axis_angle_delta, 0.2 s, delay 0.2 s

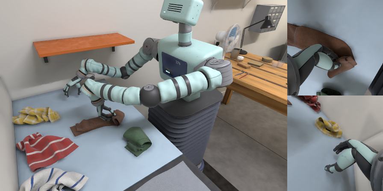R 564 -380 840, 14 0 -99, 99 0 14, 53, tips 12 7 104, 18 72 105, 3 72 105. L 444 -70 833, -74 35 -57, -51 25 82, 4, tips 12 -32 104, 18 -48 105, 4 -48 105. Base. Camera 727 594 1414, -49 -69 -53, -83 56 3

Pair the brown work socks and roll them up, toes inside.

right position: 0.0 0.0 0.0; gripper: 5.3; thumb: 0.0 0.0 0.0; index: 0.0 0.0 0.0; middle: 0.0 0.0 0.0
left position: 0.3 -0.1 0.3; rotation: -0.09 -1.00 0.04 0.1; gripper: 2.5; thumb: 0.0 1.2 0.0; index: 0.0 -1.0 0.0; middle: 0.0 -1.0 0.0
base: 0.0 0.0 0.0
